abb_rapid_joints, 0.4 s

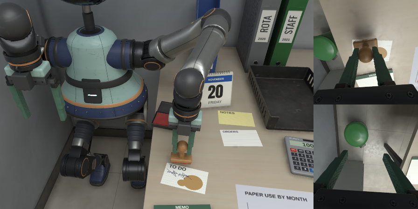R joints 134 -15 -135 27 -23 108 -145, 484 6 228, 0 0 -100, 0 100 0, 80. L joints -30 135 28 91 129 -81 15, 439 347 80, -2 0 -100, 9 100 -1, 29. Torso joints 90. Camera 937 313 636, -78 -6 -62, -8 100 0
T_ROB_R: MoveAbsJ [134.1,-15.5,-135.1,27.2,-23.3,107.7,-144.9], vmax, fine, tool0;
T_ROB_R: g_MoveTo 80.0;
T_ROB_L: MoveAbsJ [-30.0,135.1,27.9,91.3,128.8,-81.1,15.4], vmax, fine, tool0;
T_ROB_L: g_MoveTo 29.1;
Set_torso [90.1];

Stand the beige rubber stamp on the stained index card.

T_ROB_R: MoveAbsJ [134.3,-15.2,-135.1,27.9,-23.2,107.3,-144.8], vmax, fine, tool0;
T_ROB_L: MoveAbsJ [-39.3,135.7,34.2,82.7,126.1,-81.9,14.8], vmax, fine, tool0;
T_ROB_L: g_MoveTo 0.0;
Set_torso [91.4];
